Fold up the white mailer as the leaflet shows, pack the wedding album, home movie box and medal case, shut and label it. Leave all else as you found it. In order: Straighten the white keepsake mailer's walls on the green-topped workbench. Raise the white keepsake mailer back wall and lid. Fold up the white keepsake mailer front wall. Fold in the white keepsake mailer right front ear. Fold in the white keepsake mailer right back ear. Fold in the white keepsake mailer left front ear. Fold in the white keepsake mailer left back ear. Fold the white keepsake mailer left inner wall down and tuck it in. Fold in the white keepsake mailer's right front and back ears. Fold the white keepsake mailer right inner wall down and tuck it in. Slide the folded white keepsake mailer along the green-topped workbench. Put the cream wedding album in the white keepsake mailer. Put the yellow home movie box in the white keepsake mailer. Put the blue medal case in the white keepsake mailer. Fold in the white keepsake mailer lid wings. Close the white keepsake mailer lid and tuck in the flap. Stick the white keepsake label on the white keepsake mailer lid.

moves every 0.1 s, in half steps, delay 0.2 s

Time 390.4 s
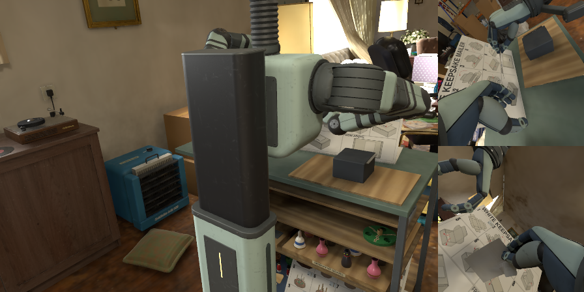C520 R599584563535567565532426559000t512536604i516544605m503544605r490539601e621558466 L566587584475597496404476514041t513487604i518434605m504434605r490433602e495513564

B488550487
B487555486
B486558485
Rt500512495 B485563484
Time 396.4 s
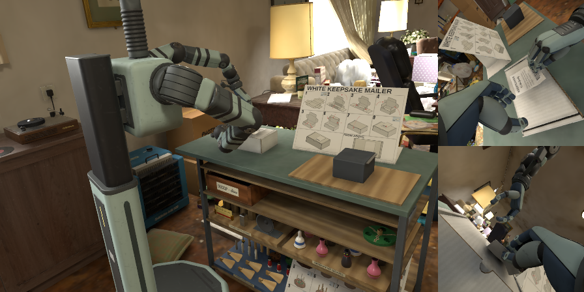C520 R521614611547567558542425552000t512536604i517544605m504545604r490540601e516575516 L518600637475597502409476533041t513487604i518434605m504434605r490433602e448523620

hold
L517518470
L536536442
L545544429
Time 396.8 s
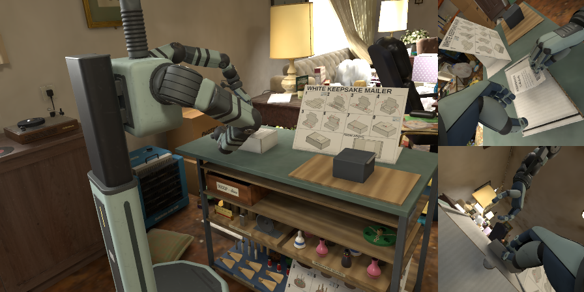C520 R521615611547567557542426552000t513536604i517544605m504544604r489541601e516576516 L518600637475597502409476533041t513487604i518434605m504434605r490433602e448523620

L541544434
Rt501512496m500496499r501497499 L524540458
L506534485
L498532499
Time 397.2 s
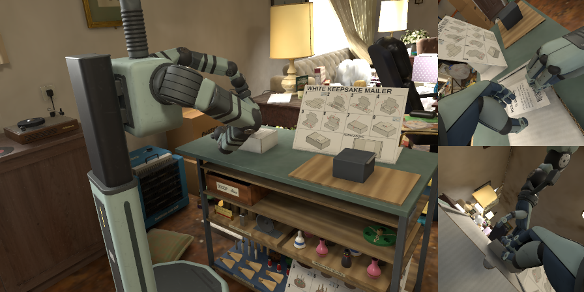C520 R521615611547567557542426552000t513536604i517544605m504544604r489541601e516576516 L526609625474597502409475533041t513487604i518434605m504434605r490433602e455528615

L497532500
L500532497
L497536498
L491536498
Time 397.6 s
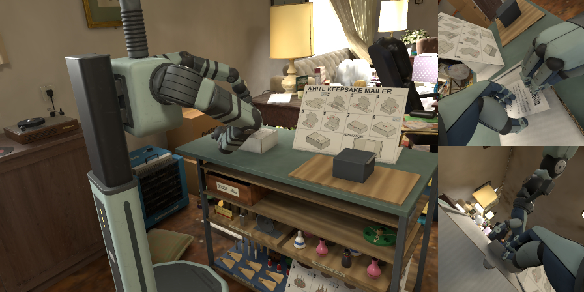C520 R521615611548567557542426552000t513535604i517544605m504544605r490541602e516576516 L528616623476597502409476533038t513487604i518436605m504436604r490434602e457533614

Rt501514494r500496498 Li500494502m499494503r499497501
L487532501i499492502m499492503r499495502
Li499490502m499490503
Rt501510496i500493497m500497498r501497498 Li499489502m499489503r499493502
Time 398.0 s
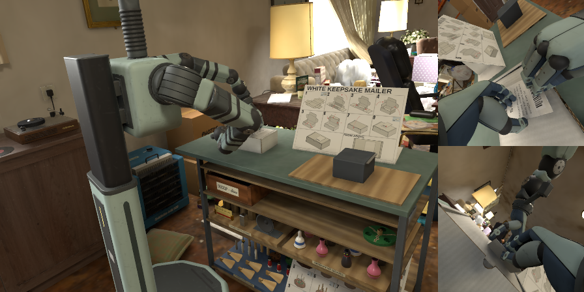C520 R521615611548567557542425552000t513535604i517544605m504544605r489541602e516576516 L529617623478598501408479533034t513487604i518441604m504440603r490438601e457535614

R502494501t500503499i500498499m500499499r501499500 Li500487503m500487504r500492502
R502490501t500499500i500501500m500501500r500501500 Li500486503m500486504r500492502
R502488501 Li500485502r500491502
R502488501i500502500m500502500r500502500 Li499484501m499485503
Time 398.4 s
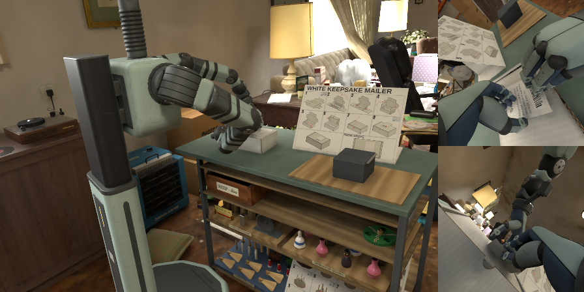C520 R522615611548567557542426552000t513534605i517544605m504544605r490541602e516576516 L528616623478598501408479533035t513487604i518440605m503439604r490437602e457535614

R502488501t500501499r500502500 Li499484501m499485503r499492501
R500484503t500499499i500504500m500504500r500504500 Li499483501m499484503r499491501
R504470505t499496499i500507501m500507501r500507500 Li499482500m499484503
R504454505t499493498i500510501m500510501r500510500 Li499481500m499483503
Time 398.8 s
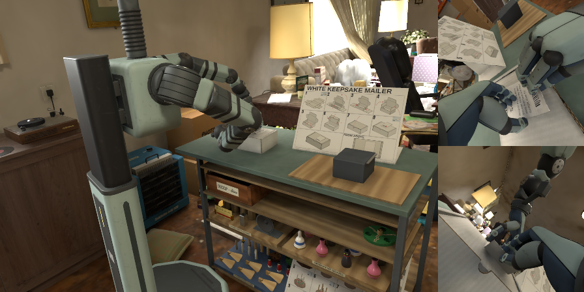C520 R522613611548567557542426552003t514530605i517546604m504545604r489543602e517575516 L528616623478598501408479533036t513487604i518439605m504438604r490435602e457534614

R501446496t499492497i500512500m500511500r500513501 Lm499483503
R495442484t498497496m500509500e526472492 Li498480500m499482503r499491501
R491444471t498502497r500508500 Li498482499m499484502r499495500
R495458466t499501499 Li499484499m499485502
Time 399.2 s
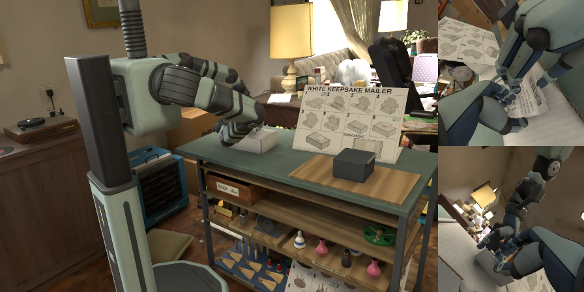C520 R523607612548567557542425552030t513513605i517556605m504555605r489553602e520571516 L529616623479598501408480533039t513487604i518436606m503435605r490433603e457534614

R503470465t500502501 Lr500499500
R509478464499500502500t501502502 Li500487499
R508490476 Lm500488502r500501500
R505498494t500501501 L490540497500498510500r500502500
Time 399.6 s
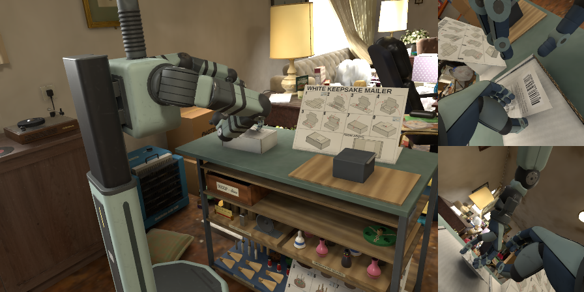C520 R521597605547566558542425551032t512516603i517561605m504561605r489561602e525565514 L528616623479598502408480533043t513487604i517432606m503432605r489429602e457535614

Li501487499r501502500
L488538499i501487500m501488503r501503500
Lr501503500
Li501488500m500488503r500504500
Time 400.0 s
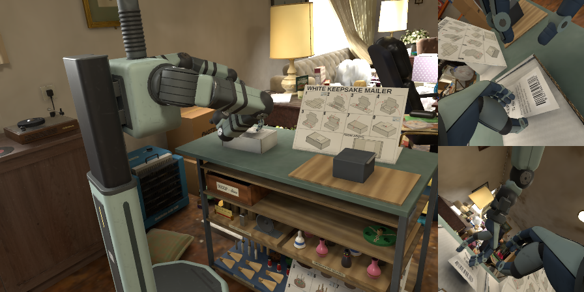C520 R522595601547567558542425552030t513518605i517561605m504561605r489561602e526563513 L529616623480598502407480532042t513488604i517433605m503433605r489430602e456535615

R505502504 L487538498r500502500
R505504506 Lm500488503
hold
Lm500489504
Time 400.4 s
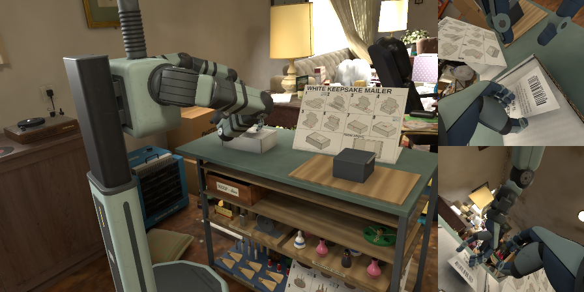C520 R522595602547567558542425552030t513518605i517561605m504561605r489561602e527563513 L529616623480598502407480532042t513488604i518433605m504433605r490434602e456535615

hold
Li500488500
R504502501499498502500t500498500i501502501m500502500r500502500
R519494481494490505500t500495500i501505501m500505500r500506500
R536486457489480512500t500492500i500508500m500508500r500509500e565470391 Li500489500
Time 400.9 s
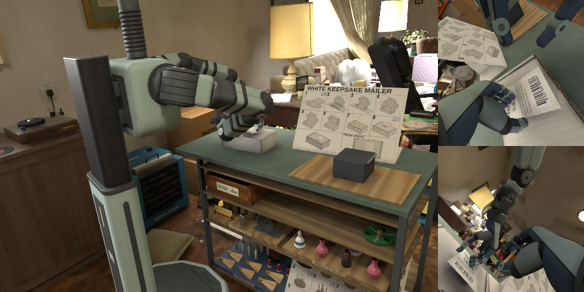C520 R522595602547567558542425552030t513518605i517561605m504561605r489561602e526563513 L529616623480598502407480532041t513488604i518434605m504434605r490434602e456535615

R546478444487472515500t500490500i500510500m500510500r500510500e570460355 L487526498m499488504
R546478442485470517500t500489500i500511500m500511500r500511500e554442359 L488512496
R544476440483470517500t500488500i500511500m500511500r500511500e538424374 L489496494
R542476439483468517500t500488500i500511500m500511500r500510500 L492480494i501496500m500489503
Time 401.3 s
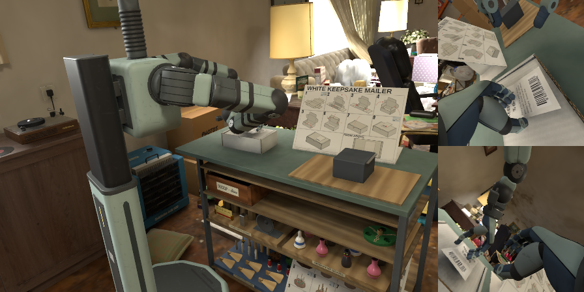C520 R527593597538572558540430559042t512512605i518567605m504567605r489568602e537557494 L529616623480598502408480532041t513488604i518433605m504434605r490434602e456534615

R543474435483468517500t500489499i500511499m500511500r500508500 L488474486499496504500i500506500m500491502e494488501
R544474433481468519500t500490498m500510499r500507500 L479480475500486503500i500510500m500501499
R546472434481468519500i500505499m500507500r500506500 L472490467499480502500i500509500m500509497
R547474436483468517500m500503500r500505500 L471496466500476500500i500505500m501509497
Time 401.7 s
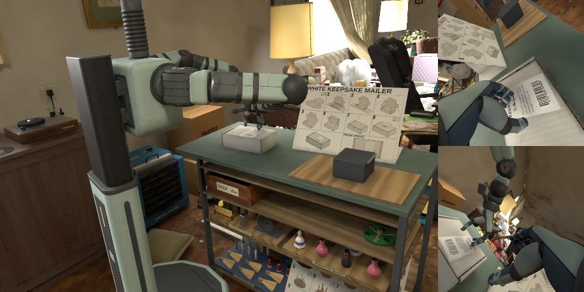C520 R537588582514583555531444577075t512495605i518584605m504583606r489583602e542543470 L528612622476597501408476531051t513488604i518425605m503423609r490434602e455531615

R537480450488476513500 L476506475500482500500m501506498
R515490476492488507500 L487520488500492500500
L495532496
R498500503500500500500 L497534500
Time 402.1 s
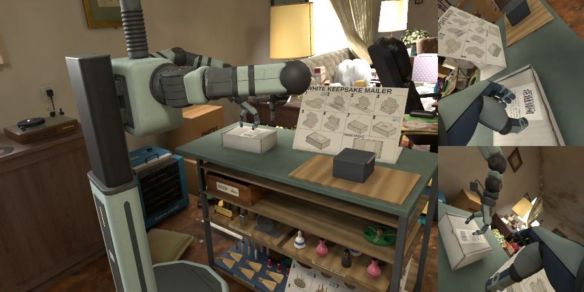C520 R546583569493589546519456588080t512489603i518589604m504590605r489590602e541533457 L523612615475597498404476517041t513488604i518434605m504433606r490434602e449529620

L497512500
L493476500
L484462488m499499501
L471472466
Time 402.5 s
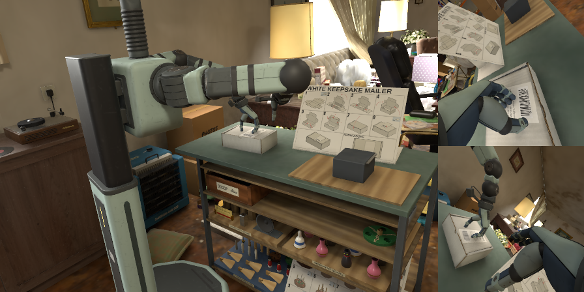C520 R547583568491589545518457589080t512489603i518589604m504590605r489590602e541533457 L523616615476597497404476516040t513488604i518435605m504435605r490434602e449531620

L467500461
L479520477
R498500499 L494532495
L499536502
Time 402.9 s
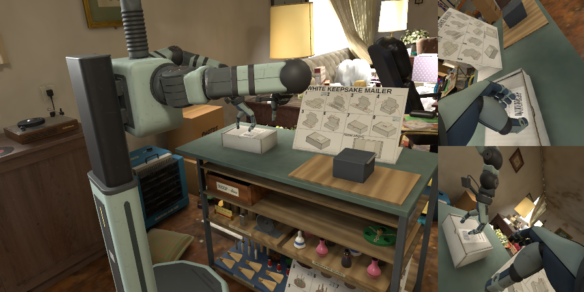C520 R547583569491589545518457589080t512489603i518589604m504590605r489590602e541533457 L518612610475597497404476516040t513487604i518435605m503434606r490434602e445527623

L499512502e502518501
L493474500
L495448504500502500500m500497500
L498438509500506500500m501499500
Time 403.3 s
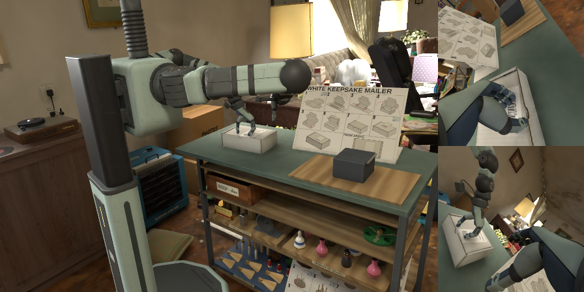C520 R547583568491589545518457589080t512489603i518589604m504590605r489590602e541533457 L518616609475597497404476516039t513487604i518435605m503436605r490435602e446530623

L498442513500510500500
L497446515500512500500
L498458513500510500500
L498478506
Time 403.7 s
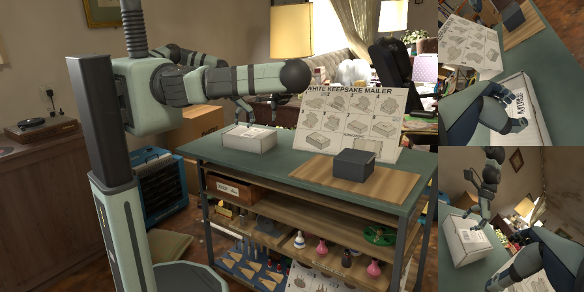C520 R547583569491589545518457589080t512489603i518589604m504590605r489590602e541533457 L517607610475597498405476519040t513487604i518435605m503434605r490434602e443524623

hold
hold
hold
hold
hold
